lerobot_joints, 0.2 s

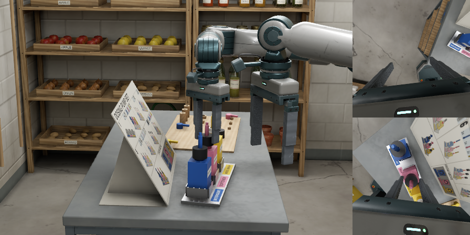R joints 93 28 -87 93 -87 94 -141, 639 -119 150, 0 0 -100, 44 -90 0, 54. L joints 106 42 -93 82 -79 99 -139, 675 312 254, 0 0 -100, 0 -100 0, 128. Torso joints 710. Base. Camera 1323 1401 679, -35 -90 -27, -93 36 0
{"right_j1.pos": 93.0, "right_j2.pos": 27.9, "right_j3.pos": -87.4, "right_j4.pos": 92.9, "right_j5.pos": -87.1, "right_j6.pos": 93.7, "right_j7.pos": -140.7, "right_grip.pos": 42, "left_j1.pos": 106.1, "left_j2.pos": 42.2, "left_j3.pos": -93.2, "left_j4.pos": 82.4, "left_j5.pos": -79.2, "left_j6.pos": 99.0, "left_j7.pos": -139.2, "left_grip.pos": 100, "t1.pos": 709.7, "forward.pos": 0.0, "left.pos": 0.0, "turn_left.pos": 0.0}

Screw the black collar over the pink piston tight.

{"right_j1.pos": 93.1, "right_j2.pos": 27.8, "right_j3.pos": -87.4, "right_j4.pos": 92.9, "right_j5.pos": -87.2, "right_j6.pos": 93.8, "right_j7.pos": -141.6, "right_grip.pos": 42, "left_j1.pos": 106.1, "left_j2.pos": 42.2, "left_j3.pos": -93.2, "left_j4.pos": 82.4, "left_j5.pos": -79.2, "left_j6.pos": 99.0, "left_j7.pos": -139.2, "left_grip.pos": 100, "t1.pos": 709.7, "forward.pos": 0.0, "left.pos": 0.0, "turn_left.pos": 0.0}
